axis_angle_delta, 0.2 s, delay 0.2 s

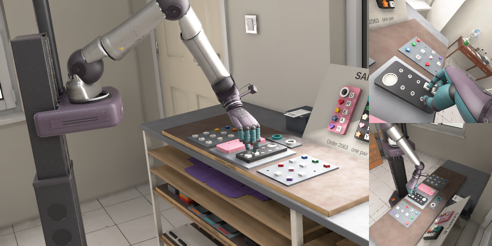R 555 -94 65, 1 -2 -100, 33 -94 2, 12, tips 15 27 125, 15 64 125, 6 43 74, -10 40 66, -22 39 60. Base. Camera 145 -1604 639, 12 95 -29, 98 -16 -10

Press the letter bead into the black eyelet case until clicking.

position: 0.2 -0.8 1.0; rotation: 0.81 0.56 0.18 1.4; gripper: 1.4; thumb: 0.0 0.0 0.0; index: 0.0 0.5 0.2; middle: 0.0 0.0 -0.1; ring: 0.0 0.0 0.0; little: 0.0 0.0 0.0
base: 0.0 0.0 0.0
